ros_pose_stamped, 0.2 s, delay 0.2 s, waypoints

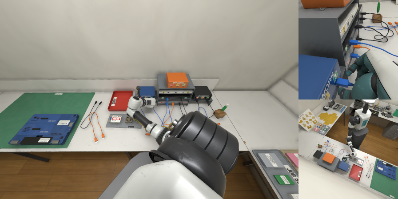R 390 -504 108, 39 -54 -75, -80 -60 2, 16, tips 16 25 124, 15 69 126, 7 44 66, -10 42 59, -22 40 54. Base. Head -50 48. Camera 42 -65 748, 43 -51 -75, -77 -64 0
pose: {position: {x: 0.3897, y: -0.5037, z: 0.1081}, orientation: {x: 0.837, y: -0.415, z: 0.314, w: 0.168}}
gripper: {position: 0.0160}
thumb: {thumb_x: 0.0162, thumb_y: 0.0252, thumb_z: 0.1243}
index: {index_x: 0.0150, index_y: 0.0688, index_z: 0.1256}
middle: {middle_x: 0.0068, middle_y: 0.0437, middle_z: 0.0662}
ring: {ring_x: -0.0100, ring_y: 0.0419, ring_z: 0.0588}
little: {little_x: -0.0216, little_y: 0.0399, little_z: 0.0541}
base: {forward: 0.0000, left: 0.0000, turn_left: 0.000}
head: {pan: -0.871, tilt: 0.838}

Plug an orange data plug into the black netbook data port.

pose: {position: {x: 0.3704, y: -0.4807, z: 0.1581}, orientation: {x: 0.837, y: -0.415, z: 0.313, w: 0.168}}
gripper: {position: 0.0167}
thumb: {thumb_x: 0.0159, thumb_y: 0.0240, thumb_z: 0.1243}
index: {index_x: 0.0143, index_y: 0.0680, index_z: 0.1256}
middle: {middle_x: 0.0063, middle_y: 0.0431, middle_z: 0.0716}
ring: {ring_x: -0.0100, ring_y: 0.0409, ring_z: 0.0633}
little: {little_x: -0.0216, little_y: 0.0398, little_z: 0.0568}
base: {forward: 0.0001, left: 0.0000, turn_left: 0.000}
head: {pan: -0.868, tilt: 0.839}
